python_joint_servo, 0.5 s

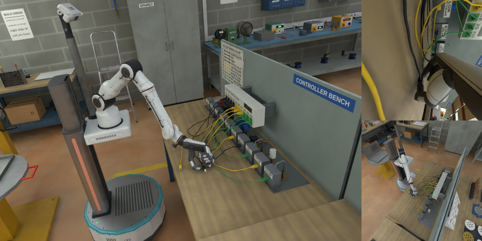R joints 42 47 109 14 -43 -55, 562 -513 8, 3 -79 -62, 100 3 1, 11, tips 24 44 155, 25 90 157, 9 62 106, -14 57 93, -30 55 85. Torso joints 546. Base. Camera 284 -1569 912, 14 87 -47, 97 -22 -11
arm.servo_j([0.738, 0.826, 1.903, 0.246, -0.754, -0.953])
arm.gripper.move(0.011)
arm.move_thumb(0.024, 0.044, 0.155)
arm.move_index(0.025, 0.090, 0.157)
arm.move_middle(0.009, 0.062, 0.106)
arm.move_ring(-0.014, 0.057, 0.093)
arm.move_little(-0.030, 0.055, 0.085)
torso.move(0.546)
base.move(0.000, 0.000, 0.000)

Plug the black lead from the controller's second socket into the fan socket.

arm.servo_j([0.738, 0.836, 1.899, 0.246, -0.760, -0.949])
arm.gripper.move(0.010)
arm.move_thumb(0.024, 0.046, 0.155)
arm.move_index(0.025, 0.088, 0.157)
arm.move_middle(0.008, 0.062, 0.105)
arm.move_ring(-0.014, 0.058, 0.093)
arm.move_little(-0.030, 0.056, 0.085)
